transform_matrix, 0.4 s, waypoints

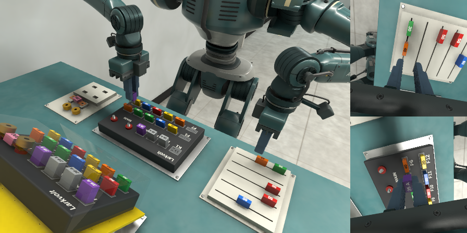R 405 -85 908, 0 0 -100, -100 0 0, 14. L 362 296 890, 0 0 -100, 100 0 0, 22. Base. Camera 815 303 1265, -68 -39 -61, -54 84 7
right matrix: -0.003 -1.000 -0.004 0.405 -1.000 0.003 -0.003 -0.085 0.003 0.004 -1.000 0.908; gripper: 0.014
left matrix: 0.005 1.000 0.002 0.362 1.000 -0.005 -0.002 0.296 -0.002 0.002 -1.000 0.890; gripper: 0.022
base: 0.000 0.000 0.000

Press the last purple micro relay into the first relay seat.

right matrix: -0.002 -1.000 0.001 0.434 -1.000 0.002 0.002 0.014 -0.002 -0.001 -1.000 0.908; gripper: 0.000
left matrix: 0.003 1.000 0.001 0.351 1.000 -0.003 0.000 0.355 0.000 0.001 -1.000 0.866
